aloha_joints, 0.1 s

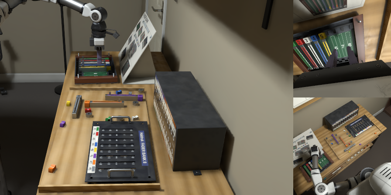R joints -80 107 103 104 76 74 -29, 671 250 891, 0 0 -100, 15 -99 0, 30. Torso joints 626. Base. Camera 874 -1287 1462, 2 89 -45, 100 0 5
[-1.403, 1.872, 1.795, 1.816, 1.321, 1.290, -0.498, 0.27, 0.626, 0.000, 0.000, 0.000]

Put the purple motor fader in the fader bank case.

[-1.278, 1.873, 1.794, 1.817, 1.321, 1.290, -0.598, 0.27, 0.626, 0.000, 0.000, 0.000]
